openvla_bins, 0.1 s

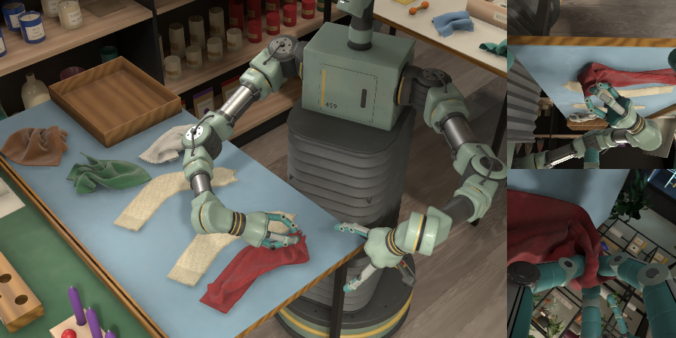R 106 179 1730, 91 24 33, 40 -72 -56, 5, tips 0 -12 144, 9 5 144, -9 5 144. L 247 206 1550, -40 32 86, -36 81 -47, 142, tips 0 82 147, 71 -41 146, -71 -41 147. Base. Camera 1315, -2 -76 -65

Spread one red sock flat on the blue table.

126 128 128 128 128 129 0 128 128 128 128 128 128 128 128 128 128 128 128 128 128 128 255 128 128 128 128 128 128 128 128 128 128 128 128
